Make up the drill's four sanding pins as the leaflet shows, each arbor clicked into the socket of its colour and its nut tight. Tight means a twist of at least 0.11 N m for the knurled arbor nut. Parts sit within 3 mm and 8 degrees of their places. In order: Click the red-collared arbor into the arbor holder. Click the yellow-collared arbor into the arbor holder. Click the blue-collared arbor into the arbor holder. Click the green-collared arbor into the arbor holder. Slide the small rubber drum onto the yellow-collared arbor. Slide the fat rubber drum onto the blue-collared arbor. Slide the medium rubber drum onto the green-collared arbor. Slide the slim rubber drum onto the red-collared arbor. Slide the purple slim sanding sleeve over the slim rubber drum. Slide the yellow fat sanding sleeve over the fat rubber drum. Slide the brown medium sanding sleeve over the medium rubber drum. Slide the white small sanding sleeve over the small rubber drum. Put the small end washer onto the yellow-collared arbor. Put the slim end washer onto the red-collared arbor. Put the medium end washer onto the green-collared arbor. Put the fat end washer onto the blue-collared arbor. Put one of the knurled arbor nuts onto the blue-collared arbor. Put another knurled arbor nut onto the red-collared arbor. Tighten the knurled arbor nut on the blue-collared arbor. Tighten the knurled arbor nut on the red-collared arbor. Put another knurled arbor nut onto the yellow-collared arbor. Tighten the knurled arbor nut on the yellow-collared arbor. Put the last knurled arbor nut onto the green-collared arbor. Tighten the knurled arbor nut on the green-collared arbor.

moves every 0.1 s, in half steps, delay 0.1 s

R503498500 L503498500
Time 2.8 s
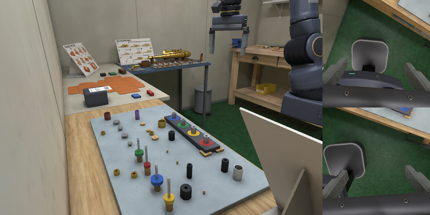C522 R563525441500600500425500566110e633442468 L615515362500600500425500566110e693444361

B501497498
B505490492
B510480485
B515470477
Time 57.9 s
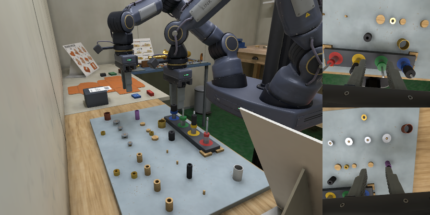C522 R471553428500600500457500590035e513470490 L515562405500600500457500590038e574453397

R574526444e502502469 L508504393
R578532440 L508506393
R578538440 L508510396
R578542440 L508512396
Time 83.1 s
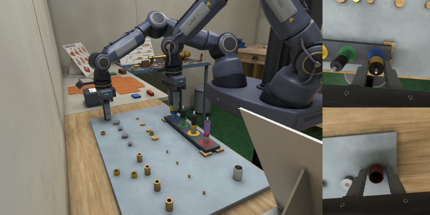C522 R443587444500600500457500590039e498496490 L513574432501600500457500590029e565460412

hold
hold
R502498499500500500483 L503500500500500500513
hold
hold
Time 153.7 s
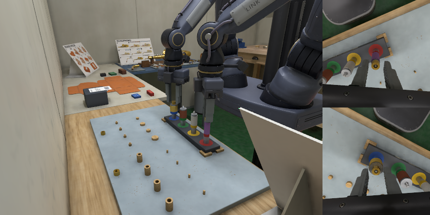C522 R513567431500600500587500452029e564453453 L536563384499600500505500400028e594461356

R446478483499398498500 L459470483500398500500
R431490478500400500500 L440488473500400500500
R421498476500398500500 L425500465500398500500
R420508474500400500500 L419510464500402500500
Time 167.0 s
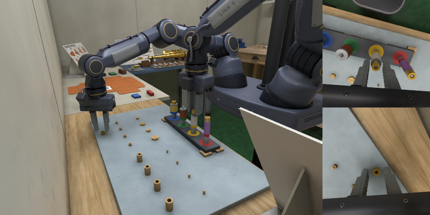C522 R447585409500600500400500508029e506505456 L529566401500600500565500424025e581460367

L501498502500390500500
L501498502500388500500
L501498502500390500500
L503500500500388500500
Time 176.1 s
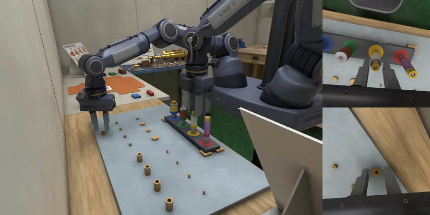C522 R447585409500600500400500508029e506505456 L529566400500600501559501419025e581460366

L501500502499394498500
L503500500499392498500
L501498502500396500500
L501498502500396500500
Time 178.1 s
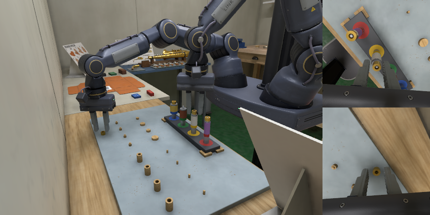C522 R447585409500600500400500508029e506505456 L529567400500600500401500515025e581449402

L501498502500394500500
L503500500500396500500
L503500500500394500500
L503498500499402498500
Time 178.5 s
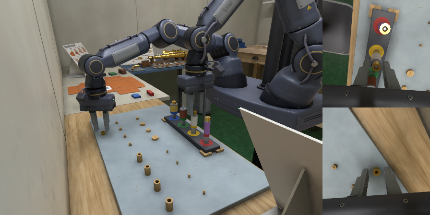C522 R447585409500600500400500508029e506505456 L529567400500600501420500440025e580449411

L501498502500440500500
L500498500498478501500
hold
hold
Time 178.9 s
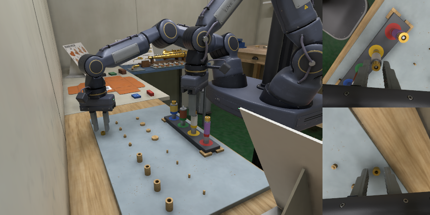C522 R447585409500600500400500508029e506505456 L529566400500600500447500415025e580450418

hold
hold
L503500500
hold
hold
L500500500
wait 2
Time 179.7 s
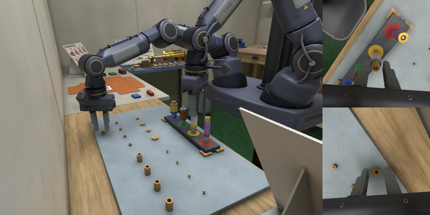C522 R447585409500600500400500508029e506505456 L528567400500600500447500415025e579451418

L503498500500500500475
hold
hold
hold
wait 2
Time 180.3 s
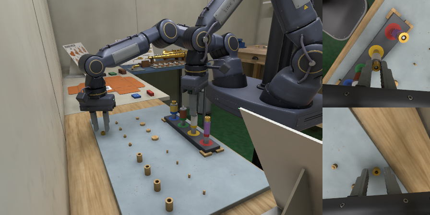C522 R447585409500600500400500508029e506505456 L529567401500600500447500415015e579451418

L502498499500524500500
L502498499500566500500
L502498499500596500500
L502498499500606500500
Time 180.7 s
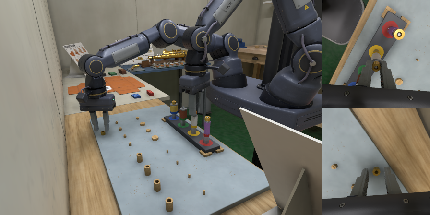C522 R447585409500600500400500508029e506505456 L529567400500600500430500428015e580450415

L503498500500606500500
L503498500500604500500
L503498500500606500500
L503498500500606500500
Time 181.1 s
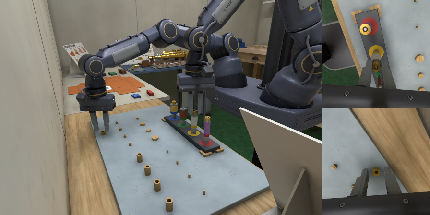C522 R447585409500600500400500508029e506505456 L528567400500600500400500498015e581449406

L503498500500604500500
L503498500500604500500
L503498500500606500500
L503498500500606500500
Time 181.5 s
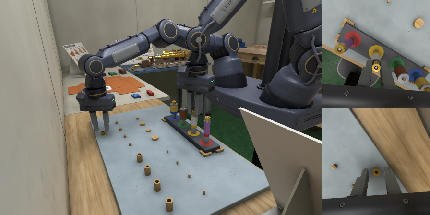C522 R447585409500600500400500508029e506505456 L528567400499600500428499570015e581449396

L503498500499606498500
L503498500499606498500
L503498500500604500500
L504500499500604500500
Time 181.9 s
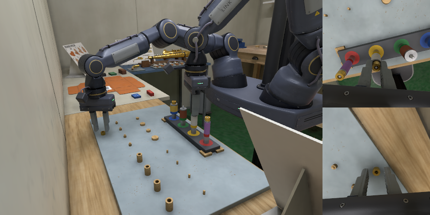C522 R447585409500600500400500508029e506505456 L528567401500600500499500600015e581451388

L504500499500606500500
L504498499500606500500
L504498499500606500500
L503498497500604500500
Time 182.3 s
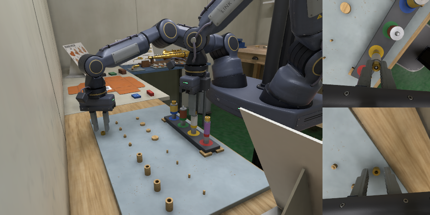C522 R447585409500600500400500508029e506505456 L528567401500600500569500572015e581453381

L503498497500604500500
L503498497498606501500
L502498499498604501500
L502498499500604500500
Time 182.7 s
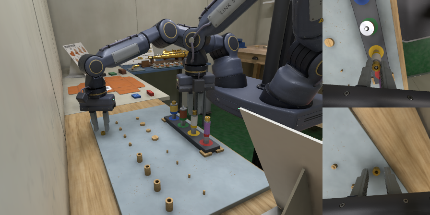C522 R447585409500600500400500508029e506505456 L528567401500600500600500502015e581456374

L502498499500604500500
L502498499498604501500
L502498499498596501500
L504498502500582500500
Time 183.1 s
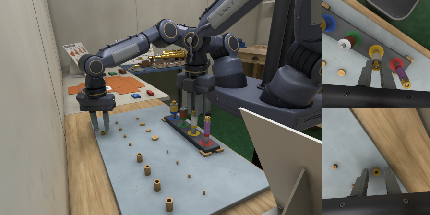C522 R447585409500600500400500508029e506505456 L528567400500600500573500432015e581459368

L504498502500570500500
L506498500500568500500
L504498499500552500500
L504500499499528498500
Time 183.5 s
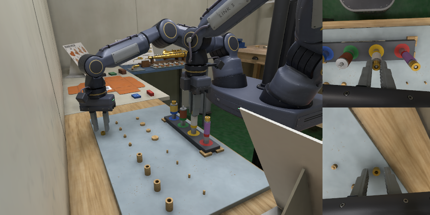C522 R447585409500600500400500508029e506505456 L528567400499600500525500403014e581462364

hold
hold
R503480503 L503500500500526500500
R503466503 L503500500500552500500
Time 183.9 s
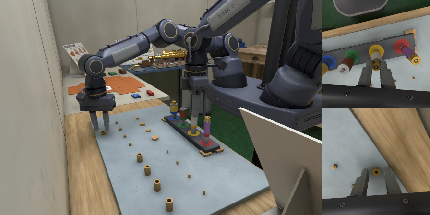C522 R447585409500600500400500508029e506505456 L528567401499600500513500401014e581463363

R502484506 L504500499499564498500
R504520507 L504500499499560498500
R502542509 L502500499500540500500
R503542503
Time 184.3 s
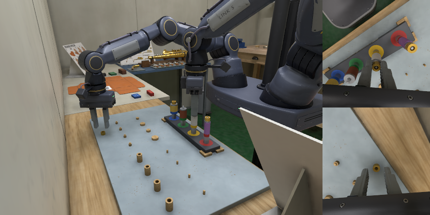C522 R447583410500600500400500508029e506503457 L529567400500600500473500404015e581465360

R501526502
hold
R501498502
hold
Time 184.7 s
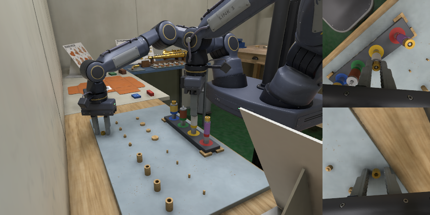C522 R447589410500600500400500508029e506507457 L529567400499600500466500406014e581466359

R503498500500500500471 L503500500500498500525
hold
hold
hold
hold
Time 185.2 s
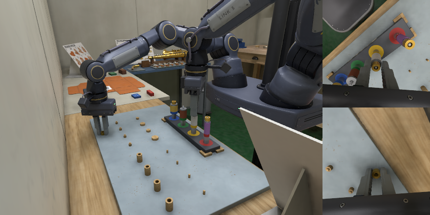C522 R447589410500600500400500508015e506507457 L529567400499600500467500406027e581466359

L501498502
R503494503 L501496502500494500500
R504480502 L501486502500458500500
R510466502500494500500 L503474500500420500500
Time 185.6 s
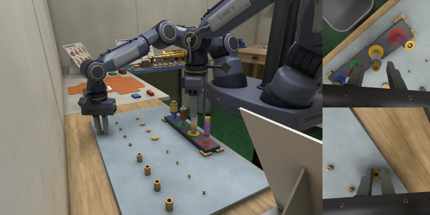C522 R447589410500600500400500508015e506506457 L529566400500600500472500404039e581466359

R527454503500464500500 L507464496500404500500
R544446505500432500500 L515456490500400500500
R562444505500416500500 L524450485500398500500
R575446507500412500500 L530448479500398500500
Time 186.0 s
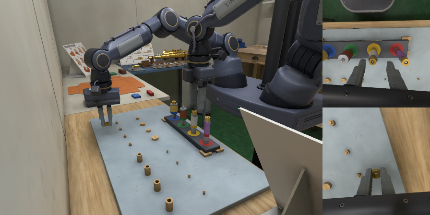C522 R453579411500600500403500474015e507495460 L531558399499600500542501409039e587459364

R577452507500414500500 L536450474499402498500
R580456507500412500500 L539452469500400497500
R583462507502412499500 L543458468502398499500
R582464506502414499500 L546464465500400500500
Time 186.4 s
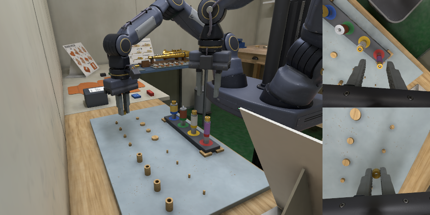C522 R470569412499600500439499421015e513478468 L538548393500600500593500463039e600450369

R582466506500416497500 L545472466499402498500
R583468507499414498500 L542478466499400498500
R584472509500414500500 L536488471500400500500
R587474509500414500500 L531498478500400500500
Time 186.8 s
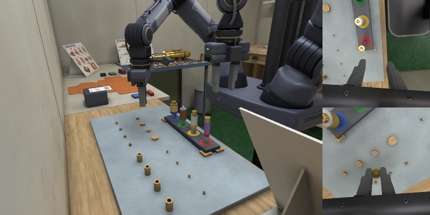C522 R488562414500600499499499400015e517469476 L547543385500600500593500536039e614446373

R587478506502414499500 L521508485500400500500
R586482508502414499500 L512514492500408500500
R586488508500416500500 L506510498499442498500
R583496507499416498500
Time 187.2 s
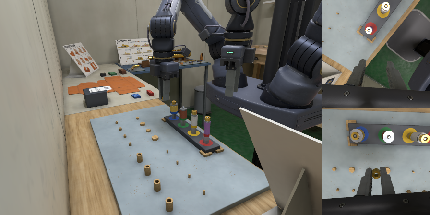C522 R506558415499600500559500419015e521463482 L551545382499600500549500587039e618445375

R575506507502412499500
R558516506502414499500
R532520504500430500500
R514520501499444498500
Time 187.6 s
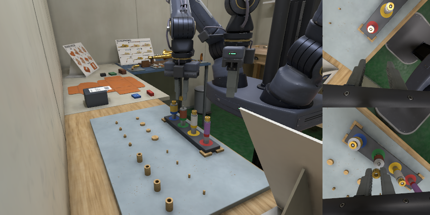C522 R520560416500600500595500470015e521462484 L551545382500600500546500589039e618445375

R507518502500450497500e450550512
R504514502500462500500e436568521
R500506503498482501500e459548517
hold
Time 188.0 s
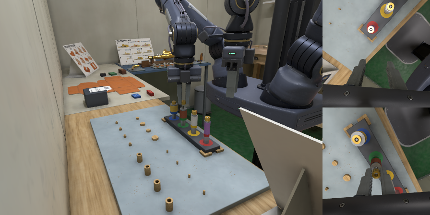C522 R521564416500600500600500502015e512471486 L551545382500600500546500589039e618445375

hold
hold
R501504502
R501508502
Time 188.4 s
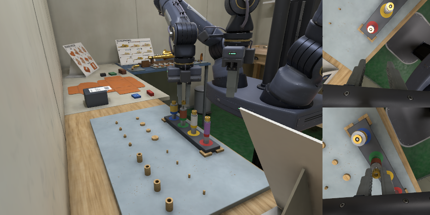C522 R521564416500600500600500502015e511473487 L551545382500600500546500589039e618445375

R501512502
R501512502
R501510502
R503510500
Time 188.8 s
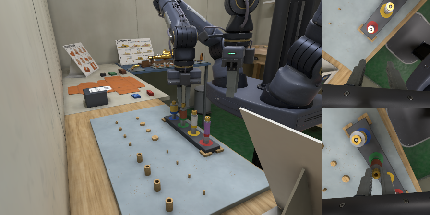C522 R521566416500600500600500502015e510474487 L551545382500600500546500589039e618445375

hold
hold
R503500500500546500500
R503500500500592500500
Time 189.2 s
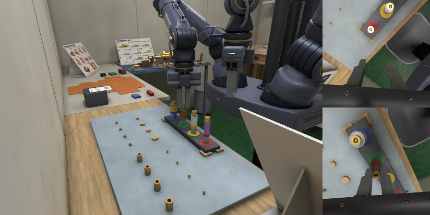C522 R521567416500600500600500499015e510475486 L551545382500600500546500589039e618445375

R503500500500612500500
R503500500500612500500
R503500500500610500500
R503500500500612500500
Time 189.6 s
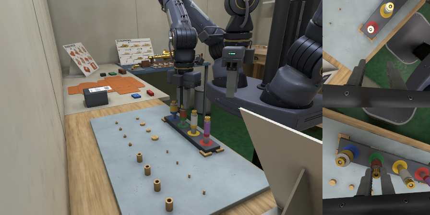C522 R521567416500600500568500426015e515469484 L551545382500600500546500589039e618445375

R503500500500612500500
R501500502499612498500
R501500502499612498500
R501500502500612500500
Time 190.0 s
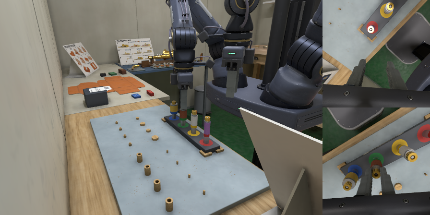C522 R521567416500600499491499400015e520464481 L551545382500600500546500589039e618445375

R501500502500612500500
R501500502500612500500
R501500502500610500500
R501500502500610500500
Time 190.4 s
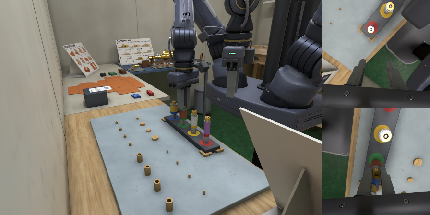C522 R521567416500600500420500440015e527459477 L551545382500600500546500589039e618445375

R501500502500612500500
R501500502500612500500
R501500502500612500500
R503500500500612500500
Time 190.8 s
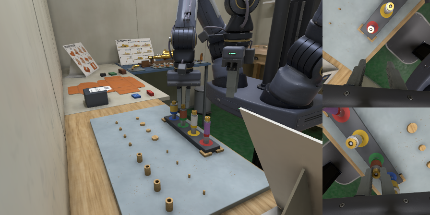C522 R521567416500600500402500518015e533456473 L551545382500600500546500589039e618445375

R503500500500614500500
R504500502500612500500
R504500502499610498500
R504500502499612498500
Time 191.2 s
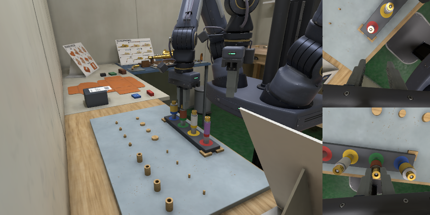C522 R521567416500600500447500585015e540454469 L551545382500600500546500589039e618445375

R503500500500612500500
R503500500500612500500
R503500500500614500500
R503500500500614500500
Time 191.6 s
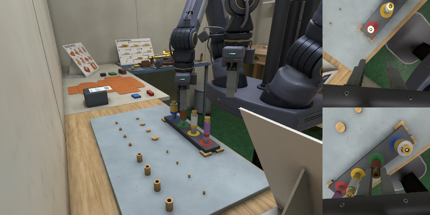C522 R521567416500600500527500596015e548452464 L551545382500600500546500589039e618445375

R503500500500612500500
R503500500500610500500e530502477
R503500500500610500500
R503500500498610501500
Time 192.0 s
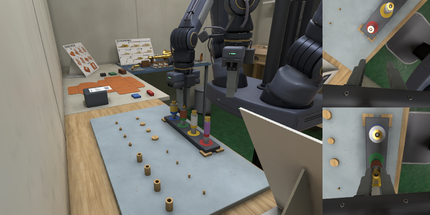C522 R521567416500600500590500544015e556452458 L551545382500600500546500589039e618445375

R503500500498610501500
R503500500500610500500
R503502500500610500500
R503502500500604500500e557524450
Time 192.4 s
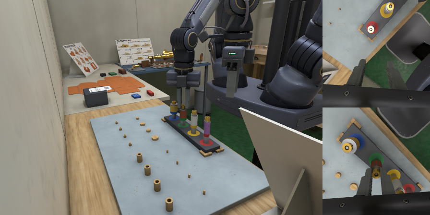C522 R521568416500600500593500464015e564454452 L551545382500600500546500589039e618445375

R502500499500566500500
Re521512482
hold
hold
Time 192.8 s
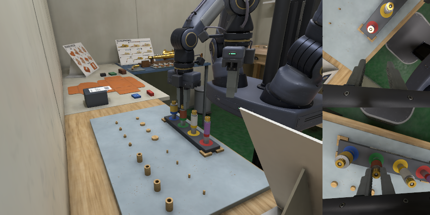C522 R521568416500600500572500430015e572457445 L551545382500600500546500589039e617445375

R502500499498498501510
hold
hold
hold
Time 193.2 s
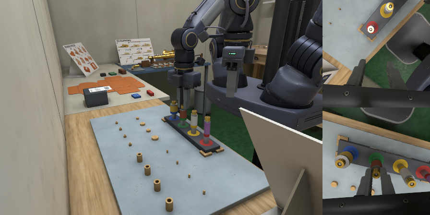C522 R521568416500600500571500430015e573457445 L551545382500600500546500589039e618445375

hold
hold
R501500504500492500500
R501500504500454500500
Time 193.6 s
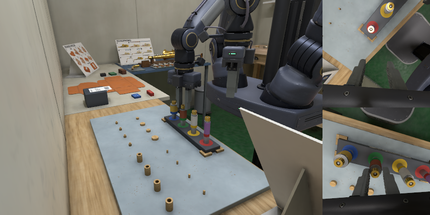C522 R521568416499600500572500431025e573457445 L551545382500600500546500589039e618445375

R501498504500412500500
R500498503500392500500
R501498502500390500500
R501498502500386500500
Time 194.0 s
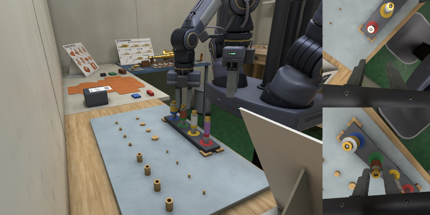C522 R521568416500600500599500487025e567455450 L551545382500600500546500589039e618445375

R501498502500388500500
R500498503500388500500
R500498503500388500500
R501498502500386500500
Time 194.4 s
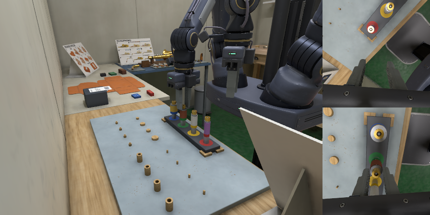C522 R521568416500600500576500565025e558452456 L551545382500600500546500589039e618445375

R501500502500388500500
R501500502500390500500
R503498503500388500500
R503498503500388500500
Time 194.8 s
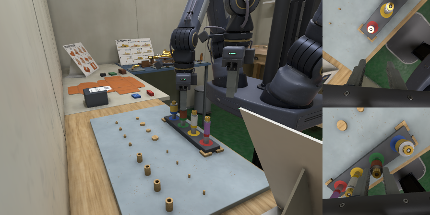C522 R521568416500600500502500600025e550452462 L551545382500600500546500589039e618445375

R501500502500390500500
R501500502500388500500
R501498502500390500500
R501498502500386500500
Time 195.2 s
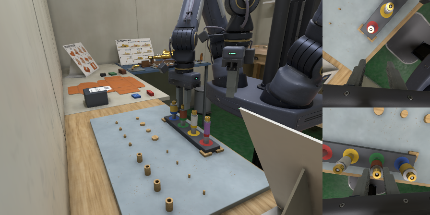C522 R521568416500600500428500570025e542453467 L551545382500600500546500589039e618445375

R500498503500390500500
R500500503500388500500
R501500502500388500500
R501500502500386500500
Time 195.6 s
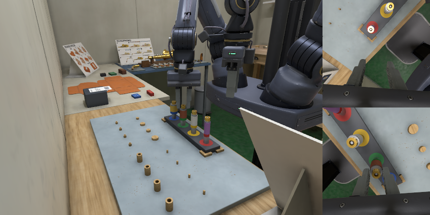C522 R521568416500600500400500493025e535455472 L551545382500600500546500589039e618445375

R501498502500390500500
R501498502500390500500
R501500502498388501500
R501500502498388501500
